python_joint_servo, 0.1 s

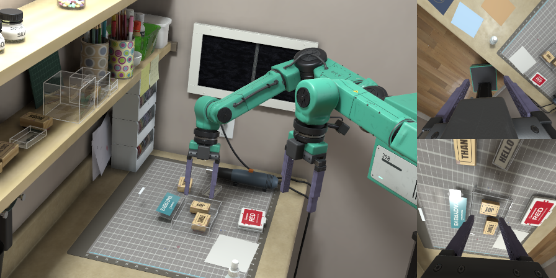R joints 52 101 -74 100 107 -59 -59, 352 -491 73, 15 20 -97, -79 61 1, 57. L joints 111 10 -86 100 111 -94 91, 384 -72 288, 0 0 -100, 0 -100 0, 80. Torso joints 776. Camera 1287 887 981, -52 -75 -41, -85 52 10
right.servo_j([0.908, 1.759, -1.300, 1.740, 1.867, -1.034, -1.032])
right.gripper.move(0.057)
left.servo_j([1.929, 0.177, -1.500, 1.740, 1.942, -1.638, 1.591])
left.gripper.move(0.080)
torso.move(0.776)

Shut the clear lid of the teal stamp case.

right.servo_j([0.910, 1.674, -1.246, 1.710, 1.751, -1.162, -1.046])
right.gripper.move(0.054)
left.servo_j([1.930, 0.177, -1.500, 1.742, 1.942, -1.638, 1.592])
